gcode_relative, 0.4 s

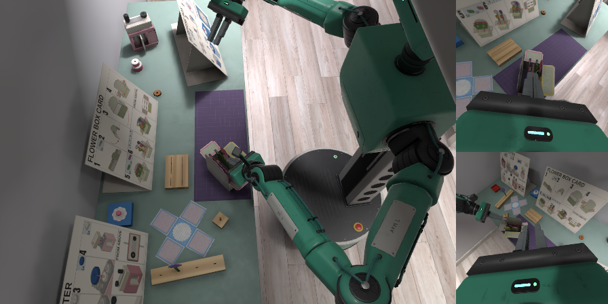R 565 -230 1250, 55 56 -62, 72 -70 0, 13. L 560 75 1001, 41 -62 -66, -83 -56 1, 0. Base. Camera 612 540 1989, -4 -45 -89, -99 14 -2

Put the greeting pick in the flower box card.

T2 G91 G1 X1.4 Y1.5 Z-7.1 A0.0 B0.0 C0.0 S0.3
